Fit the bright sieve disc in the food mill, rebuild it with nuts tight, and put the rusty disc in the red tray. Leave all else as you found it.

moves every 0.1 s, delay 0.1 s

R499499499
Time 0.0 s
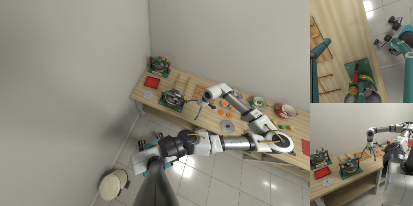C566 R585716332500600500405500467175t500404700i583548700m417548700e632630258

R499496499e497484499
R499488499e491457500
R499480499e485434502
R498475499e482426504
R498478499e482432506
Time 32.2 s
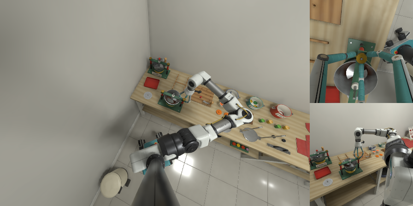C566 R565724361500600500425500434033t500477699i520512699m480511700e627657297

R499499499500575500500
R499499499500575500500
R499498499500571500500
R499498498500551500500
hold
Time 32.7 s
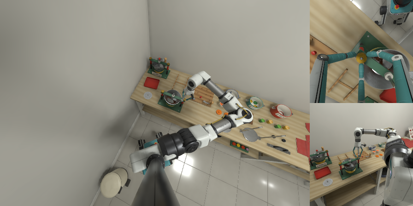C566 R565724361500600500411500545033t500477699i520512699m480511700e627657297

hold
R499499499
hold
R499499499500500500500
hold
Rt500504500i497498500m505497499
hold
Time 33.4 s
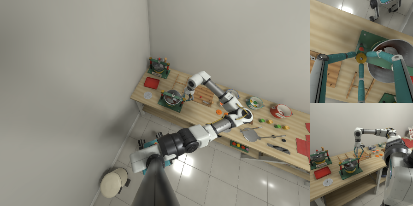C566 R565724360500600500418500557033t500477699i520512699m480511700e627657297

R499498499500499500500t500504501i497498501m505497500
Rt500504500i501500500m499500500
R499498499500486500500t500502499i497498499m503498499
R499499499500463500500t500507497i490494496m510494496
R499499499500441500500t500511496i484491495m516491494
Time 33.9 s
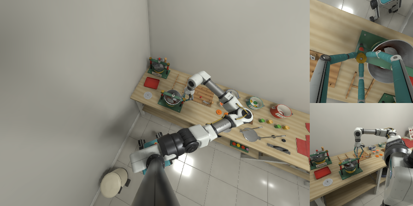C566 R565724360500600500416500554027t500481700i518511699m483510700e627657297

R499499499500430500500t500509497i489493496m513494496
R500498499500426500500m512495496
R500498499500425500500e502502497
R499498499500425500500
R499498499501425500500
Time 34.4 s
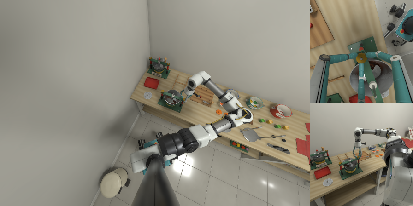C566 R565724360500600500412500452024t500482698i516510699m484509699e627657297

R499498499501425500500
R499498499501425500500
R499498499500425500500
R499498499500425500500
R499498499500425500500
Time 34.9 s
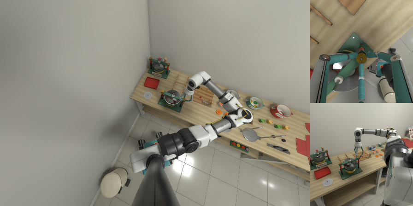C566 R565724360500600500492500400024t500482698i516510699m484509699e627657297

R499498499500425500500
R499498499501425500500
R499498499501425500500e501502498
R499498499500425500500
R500498499500425500500t500507498i490492496m514495495
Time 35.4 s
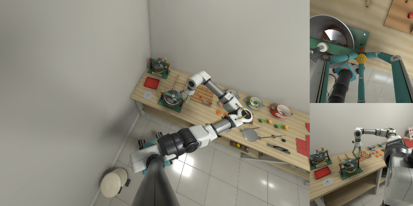C566 R565724360500600500586500448024t500482698i516510699m484509699e627658297

R499498499500425500500
R500498499500425500500
R499498499500425500500
R499498499500425500500
R499498499500425500500m512495497
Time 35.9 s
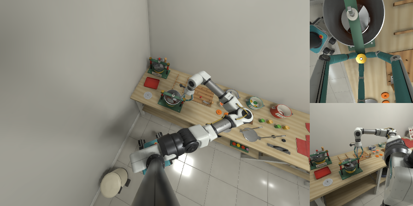C566 R565724360500600500584500554024t500481699i516509699m485509699e627657297

R499498499500425500500
R499498499500425500500
R499498499500425500500
R499498499500438500500
R499498499500461500500
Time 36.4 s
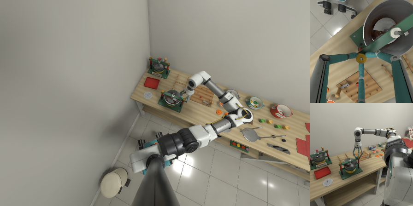C566 R565724360500600500490500600024t500481699i517509699m485509699e627657297

hold
hold
hold
hold
Rt500504499i494497498m506498498
R499498499500505500500t500501500i500500501m500500501
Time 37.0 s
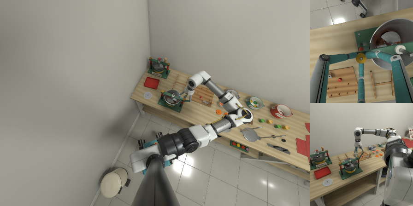C566 R565724360500600500457500590024t500481699i517509699m485509699e627657297

R499499499500525500500t500499500i501500500m499500500e501500499
R499499499500549500500t500498500i501501500m499501500
R499499499500566500500i501501499m498501499
R499498499500573500500t500499500
R499498498500575500500
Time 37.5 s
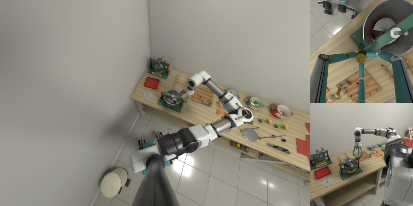C566 R565724361500600500511500599030t500478699i518511699m482510699e627656297

R500499498500575500500
R500499498500575500500t500499500m498501500
R499499499500575500500
R499499499500575500500e501501498
R499499499500575500500i501501501
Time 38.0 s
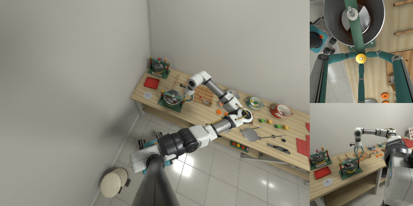C566 R565724360499600499594501534032t500478699i519511699m480511699e627658297

R499499499500575499500t500499500
R499499498500575499500
R499498499500575499500
R499498499501575500500
R499498499501575500500
